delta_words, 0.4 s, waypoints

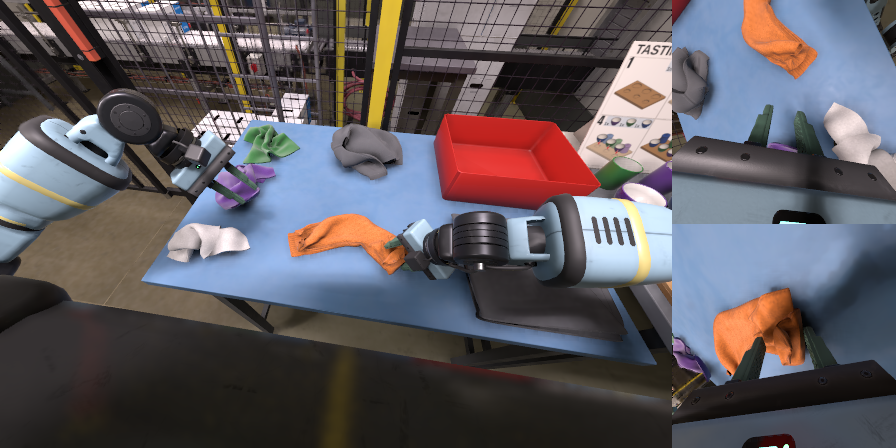R 147 472 246, -33 88 34, 61 47 -64, 54. L -200 358 343, 50 86 8, -65 44 -62, 31. Base. Head 8 54. Camera 500, 0 81 58, 100 0 0

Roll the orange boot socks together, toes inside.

R left 1 down 3 away 1 close 21 L right 0 B500500500 E499500
